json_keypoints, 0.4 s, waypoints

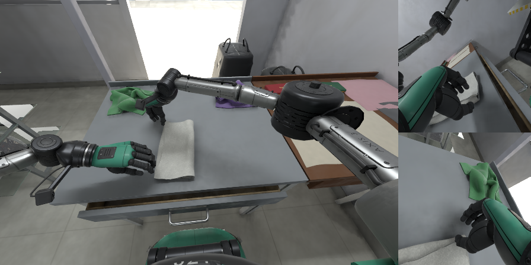R 569 119 838, -6 -5 -100, 67 74 -8, 31, tips 15 24 124, 21 70 125, 4 70 125, -13 70 122, -28 72 109. L 343 137 852, 2 -47 -88, -1 88 -47, 28, tips 15 -25 124, 21 -69 125, 4 -68 126, -12 -69 121, -28 -71 109. Base. Head -5 42. Camera 148 -7 1264, 63 -6 -78, -9 -100 1
{"right": {"points": [575.9, 125.1, 957.9, 551.9, 100.6, 840.1, 585.9, 138.0, 836.3], "thumb": [15.3, 23.9, 124.0], "index": [20.9, 69.6, 125.1], "middle": [4.3, 69.7, 125.1], "ring": [-12.5, 70.2, 121.7], "little": [-27.6, 72.2, 109.1]}, "left": {"points": [340.0, 193.2, 958.4, 342.4, 158.5, 841.0, 342.9, 115.7, 863.7], "thumb": [15.3, -25.1, 124.2], "index": [21.3, -68.6, 125.4], "middle": [3.7, -68.3, 125.6], "ring": [-12.5, -68.9, 121.1], "little": [-27.6, -71.1, 109.4]}, "base": [0.0, 0.0, 0.000], "head": [-0.087, 0.734]}

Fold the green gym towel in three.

{"right": {"points": [577.8, 137.0, 985.1, 556.3, 115.1, 866.4, 590.4, 152.7, 864.1], "thumb": [15.3, 24.0, 124.0], "index": [21.0, 69.7, 124.8], "middle": [4.3, 69.2, 124.5], "ring": [-13.1, 69.5, 121.4], "little": [-27.6, 72.3, 109.0]}, "left": {"points": [342.2, 210.1, 982.2, 344.5, 175.6, 864.8, 345.1, 132.6, 887.6], "thumb": [14.8, -24.7, 124.9], "index": [21.5, -68.9, 125.5], "middle": [3.8, -68.2, 125.6], "little": [-27.6, -71.3, 109.4]}, "base": [0.0, 1.1, 0.000], "head": [-0.088, 0.736]}
